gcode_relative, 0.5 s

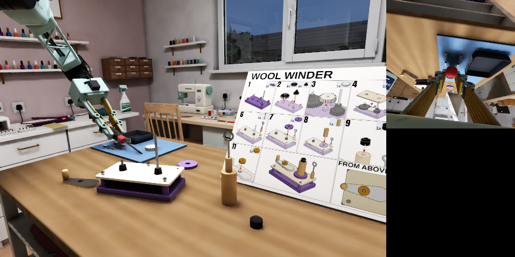R 835 411 71, -13 -71 -70, 98 -18 0, 31. Base. Camera 208 -296 270, 84 49 -22, 50 -87 -4

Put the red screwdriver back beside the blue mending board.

G91 G1 X1.0 Y7.1 Z-27.9 A0.0 B0.0 C0.0 S0.3
